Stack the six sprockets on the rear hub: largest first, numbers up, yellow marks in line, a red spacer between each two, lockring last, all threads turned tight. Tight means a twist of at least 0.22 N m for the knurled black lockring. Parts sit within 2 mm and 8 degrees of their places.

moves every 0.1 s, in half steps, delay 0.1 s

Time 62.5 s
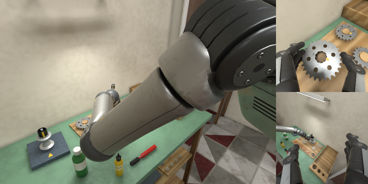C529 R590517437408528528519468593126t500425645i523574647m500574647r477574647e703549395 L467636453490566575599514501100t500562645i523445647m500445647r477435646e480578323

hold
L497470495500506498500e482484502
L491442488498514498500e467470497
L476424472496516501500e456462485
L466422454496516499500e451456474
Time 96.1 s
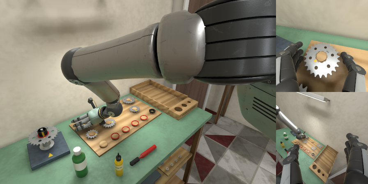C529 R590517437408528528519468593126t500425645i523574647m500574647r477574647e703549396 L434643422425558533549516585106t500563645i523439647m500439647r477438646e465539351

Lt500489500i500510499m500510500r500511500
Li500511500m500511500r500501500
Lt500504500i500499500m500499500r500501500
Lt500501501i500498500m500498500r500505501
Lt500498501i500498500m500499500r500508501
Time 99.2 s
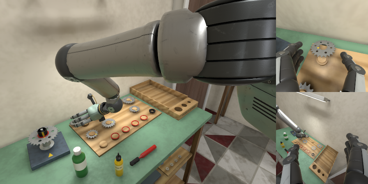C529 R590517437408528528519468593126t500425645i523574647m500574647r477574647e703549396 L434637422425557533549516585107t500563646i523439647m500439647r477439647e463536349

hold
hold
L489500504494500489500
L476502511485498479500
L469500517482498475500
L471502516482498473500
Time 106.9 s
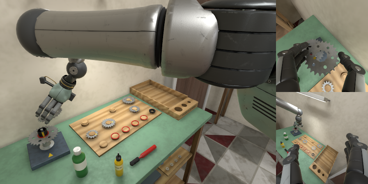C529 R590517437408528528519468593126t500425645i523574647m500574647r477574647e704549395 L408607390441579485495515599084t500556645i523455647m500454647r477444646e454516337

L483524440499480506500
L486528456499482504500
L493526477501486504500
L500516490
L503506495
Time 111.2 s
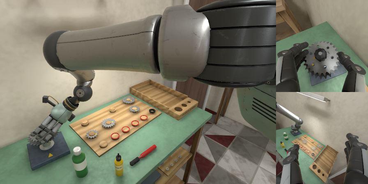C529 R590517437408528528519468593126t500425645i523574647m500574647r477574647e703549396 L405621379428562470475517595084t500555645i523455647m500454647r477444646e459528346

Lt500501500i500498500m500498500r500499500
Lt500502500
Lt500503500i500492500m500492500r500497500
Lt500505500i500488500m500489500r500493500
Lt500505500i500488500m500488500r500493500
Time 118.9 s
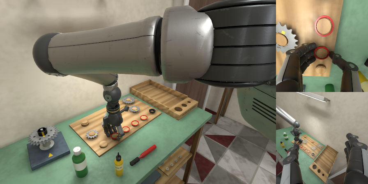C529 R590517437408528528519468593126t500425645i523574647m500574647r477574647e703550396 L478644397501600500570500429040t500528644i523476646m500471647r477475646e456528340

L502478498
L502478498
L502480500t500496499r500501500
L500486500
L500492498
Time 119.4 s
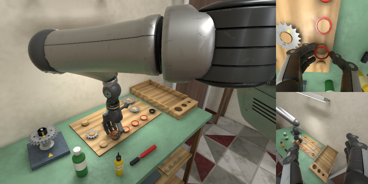C529 R590517437408528528519468593126t500425645i523574647m500574647r477574647e703550396 L478639397501600501570500429039t500529645i523476646m500472647r477475646e455526339

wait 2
L502498498
hold
L502494498
L498470498498500502500e498480502
L491444496497500503500
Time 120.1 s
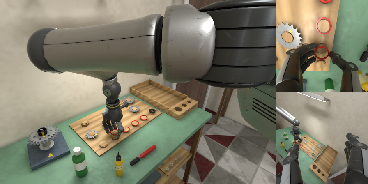C529 R590517437408528528519468593126t500425645i523574647m500574647r477574647e703550396 L477638397501600500570500429039t500528645i523477646m500472647r477476646e455526338

L476422493497500505500
L458414484497500505500
L437416481497500503500
L421430476495500503500
L411444474495500505500e492472471
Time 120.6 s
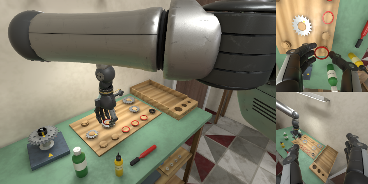C529 R590517437408528528519468593126t500425645i523574647m500574647r477574647e703550396 L468619395497600498570501429039t500528645i523477646m500472647r477476646e452517332

L404454473495500505500
L400464472495500505500
L402474470
L400482470497500505500
L397490469495500505500e500484502
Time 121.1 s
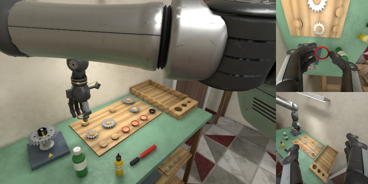C529 R590517437408528528519469593126t500425645i523574647m500574647r477574647e703549396 L442608388494600494570500428039t500528645i523477646m500472647r477476646e450512323

L397498469495500505500e503482514
L396504473497500507500
L404518473497500507500
L415526473497500505500
L441532482497500505500
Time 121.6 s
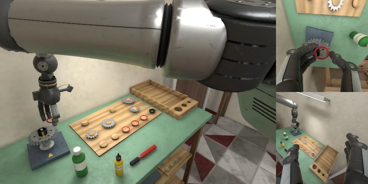C529 R590517437408528529519468593126t500425645i523574647m500574647r477574647e703550396 L413609381490599491570500429039t500528645i523477646m500472647r477476646e450511325

L465534487
L487522495
L499508496
L504500499
L504498499500500502500
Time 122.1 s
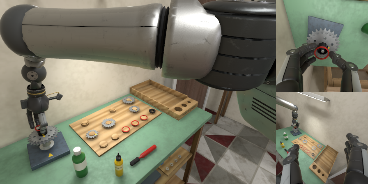C529 R590517437408528528519468593126t500425645i523574647m500574647r477574647e703549396 L404616378489599489570500429039t500528645i523477646m500472647r477476646e452515330

hold
hold
hold
hold
L503496497
hold
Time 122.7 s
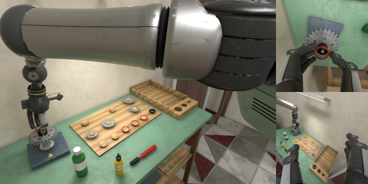C529 R590517437408528528519468593126t500425645i523574647m500574647r477574647e703549396 L404616378488599489570501429039t500528645i523477646m500472647r477476646e452515330

hold
hold
L505504497
L507510496
L505508497
L502504498
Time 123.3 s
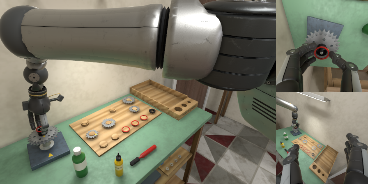C529 R590517437408528528519468593126t500425645i523574647m500574647r477574647e703550396 L405617378488599489570501429039t500528645i523477646m500472647r477476646e452515330

hold
hold
L502498498
L501498496502500500500
L501498494507500494500
L499500494514500487500
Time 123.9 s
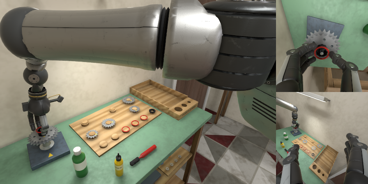C529 R590517437408528528519468593126t500425645i523574647m500574647r477574647e703549396 L404618378488599490570501429039t500528645i523477646m500472647r477476646e452516330

L499502494516500486500
L501502496514500487500
L502500498509500492500
L502498500505500495500
hold
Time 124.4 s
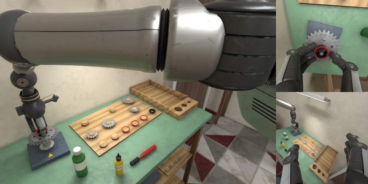C529 R590517437408528528519468593126t500425645i523574647m500574647r477574647e703549396 L404619377499600501570501429039t500528645i523477646m500471647r477476646e451517326

hold
hold
L503502497
L503506497498500502500
L503506497
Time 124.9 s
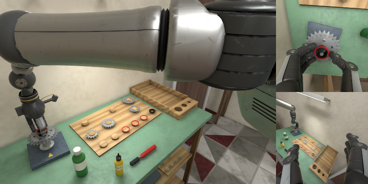C529 R590517437408528528519468593126t500425645i523574647m500574647r477574647e703549396 L404619377500600502570501429039t500528645i523477646m500471647r477476646e451517326

L504506499497500503500
hold
L502500498
hold
hold
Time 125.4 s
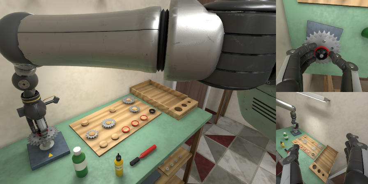C529 R590517437408528528519468593126t500425645i523574647m500574647r477574647e703549396 L404621377498600500570501429039t500528645i523477646m500471647r477476646e451518327

Lt500498500m500503500
Lt500501500m500501500
Li500499500m500499500r500499500
Lt500501500m500499500
Lt500501500i500498500m500498500r500498500
Lt500502500i500498500r500498500
Lt500506500i500494500m500494500r500494500
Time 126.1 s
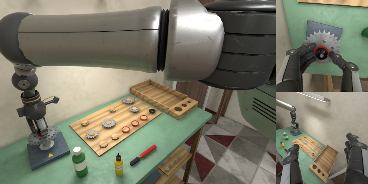C529 R590517437408528528519468593126t500425645i523574647m500574647r477574647e703550396 L404621377498600500570501429041t500529645i523476646m500470647r477475646e451518327

Lt500508500i500492500m500493500r500493500
Lt500508500r500494500
Lt500507500i500495500m500495499r500496500
Li500496500
Lm500499499
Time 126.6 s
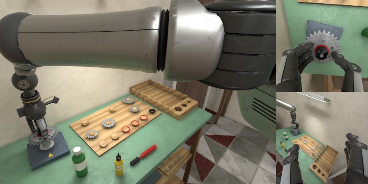C529 R590517437408528528519468593126t500425645i523574647m500574647r477574647e703550396 L404621377498600500570501429056t500537644i523468646m500463646r477468646e451518327

Lt500499500i500499500m500503500
Lt500497500i500502500m500501500r500501500
Lt500490499i500505499m500504500r500505499
L503486497t500493500i500503500m500501501r500502500
L503466497t500505501i500492501m500493501r500491501
L502454500t500521501i500479501m500483501r500479501
L504458499t500525500i500476500m500481500r500477500
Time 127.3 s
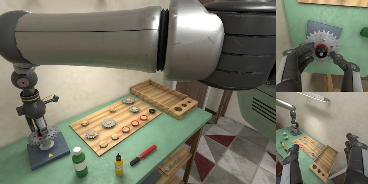C529 R590517437408528528519468593126t500425645i523574647m500574647r477574647e703550396 L404618377498600500570501429051t500532644i523468646m500464647r477468647e450517325

L515462513506498501500
L537460539515492501500
L556462562518490500500i500497500
L567472574520488500500t500502500r500498500
L570482581522488497500
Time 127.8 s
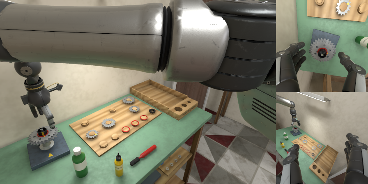C529 R590517437408528528519468593126t500425645i523574647m500574647r477574647e703550396 L409609383498600507573506432093t500556645i523445646m500446647r477446647e449513319

L570490581522488497500e502500502
L571494583522488497500e502502510
L570496581524490497500e502504510
L572498581524490497500e501506516
L572498581523488495500
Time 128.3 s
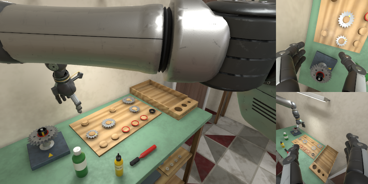C529 R590517437408528528519469593126t500425645i523574647m500574647r477574647e703549396 L430606408498596528581518444094t500557645i523445647m500445647r477445647e449513319

L572502581523488495500
L570504581522490495500
L571506583522490495500
L570508581523490495500
L572510581523490495500e514522544
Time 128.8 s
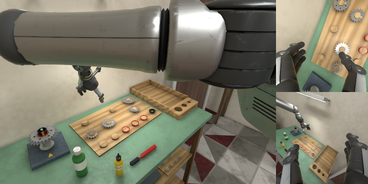C529 R590517437408528528519468593126t500425645i523574647m500574647r477574647e703549396 L449607431498589546587524457094t500557645i523445647m500445647r477445647e451517326

L570512579523490493500e517522550
L570516579523490493500e520526553
L568520578523490493500
L568522580523492493500e529558551
L568528580523492493500e536578543
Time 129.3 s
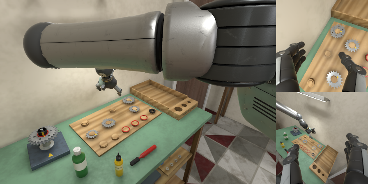C529 R590517437408528529519468593126t500425645i523574647m500574647r477574647e703549396 L468611453498578563592526471094t500557645i523445647m500445647r477445647e455524339

L567536576523492493500e543590540
L564540572523492493500e551594538
L559550567523492491500e560598534
L551562559523492491500
L537564541521494493500
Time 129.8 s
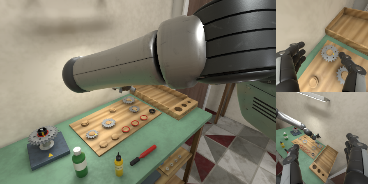C529 R590517437408528529519468593126t500425645i523574647m500574647r477574647e703549396 L486621475499564577596523483094t500557645i523445647m500445647r477445647e468547349

L521556522518496496500
L506538507512496497500
L500520500508498498500
L499506496
hold
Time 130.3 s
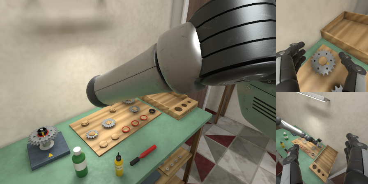C529 R590517437408528528519468593126t500425645i523574647m500574647r477574647e703549396 L491633481498553585598520490094t500557645i523445647m500445647r477445647e478559353

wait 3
L500498498
L498498498
hold
L500498498
hold
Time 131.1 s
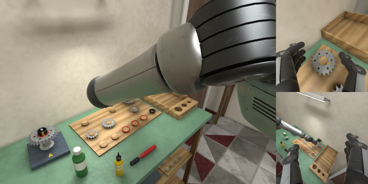C529 R590517437408528528519468593126t500425645i523574647m500574647r477574647e703549396 L491634481498553585597520490094t500557645i523445647m500445647r477445647e478559353

hold
L501524496500500498500
L501546494
L501542494
L500522498
L500508498e515512503
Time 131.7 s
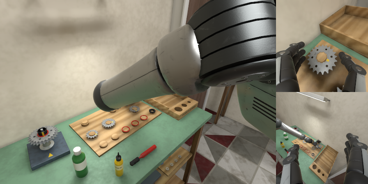C529 R590517437408528528519469593126t500425645i523574647m500574647r477574647e703549396 L491641481499553585598519490094t500557645i523445647m500445647r477445647e482563354

L499502496
hold
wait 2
L500496500
hold
L502496500
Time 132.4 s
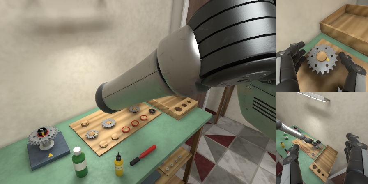C529 R590517437408528528519469593126t500425645i523574647m500574647r477574647e703549396 L491642481499553585598519490094t500557645i523445647m500445647r477445647e484564354

hold
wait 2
Lt500495500i500503500m500503500r500503500
Lt500492500i500507500m500507500r500507500
Lt500489500i500510500m500510500r500510500
Lt500490500i500511500m500511500r500511500
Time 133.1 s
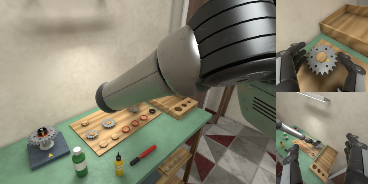C529 R590517437408528528519469593126t500425645i523574647m500574647r477574647e703549396 L491642481499553585598519490089t500554645i523447647m500448647r477447647e484564354

Lt500502500i500511500m500511500r500499500
Li500499500m500499500r500501500
Lt500499501i500497500m500497500r500503500
Li500496500m500496500
Lt500492500i500503500m500503500r500507500
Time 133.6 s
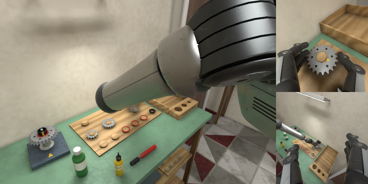C529 R590517437408528528519468593126t500425645i523574647m500574647r477574647e703549396 L491642481499553585598519490079t500552645i523455647m500455647r477450647e484564354

Lr500507500
hold
Li500502500m500502500r500508500
hold
L500496498
L500492498
L500484498
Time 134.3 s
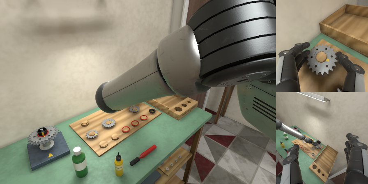C529 R590517437408528528519469593126t500425645i523574647m500574647r477574647e703549396 L491642481499553585598519490073t500550645i523458647m500459647r477450646e484564354

L500478498
L499476496
L499478496
L500482498
L502488498
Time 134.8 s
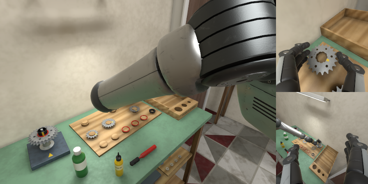C529 R590517437408528528519468593126t500425645i523574647m500574647r477574647e703549396 L491637481499553585598519490073t500550645i523458647m500459647r477450646e481563353

L500492498
L500496498
hold
hold
L496472493498502500500
L490446484498506500500
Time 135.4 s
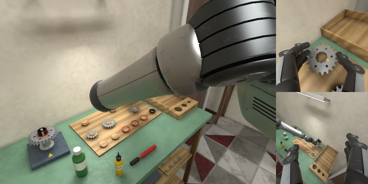C529 R590517437408528528519469593126t500425645i523574647m500574647r477574647e703549396 L491636481499553585598519490073t500550645i523458647m500459647r477450646e480562352

L473428467498506500500e444456467
L458428448496506501500
L445434436496508501500
L442446429498508498500
L439456425498508498500
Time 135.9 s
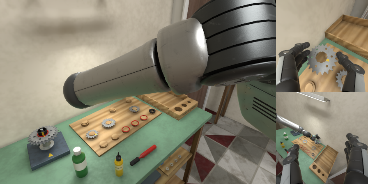C529 R590517437408528528519468593126t500425645i523574647m500574647r477574647e703549396 L483620471502556583597520484073t500550645i523458647m500459647r477450646e465551341

L436464422496508501500
L438470419496508501500e463452434
L436472420498506498500e468450435
L436476422498506498500
L436480420496508501500
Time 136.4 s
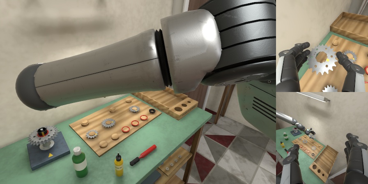C529 R590517437408528528519468593126t500425645i523574647m500574647r477574647e703549395 L466611451508558581596519477073t500550645i523458647m500459647r477450646e454539321

L436484420496508501500
L436486420496506501500
L438488419498506500500
L438490419498508500500
L435492418496508501500
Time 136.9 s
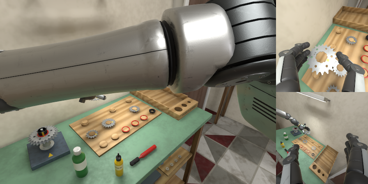C529 R590517437408528528519468593126t500425645i523574647m500574647r477574647e703549396 L448607429512560579594519471073t500550645i523458647m500459647r477450646e450528304

L435492418496506501500
L435496418496506501500
L438498419496508501500
L436500420496508501500
L433502418498506500500
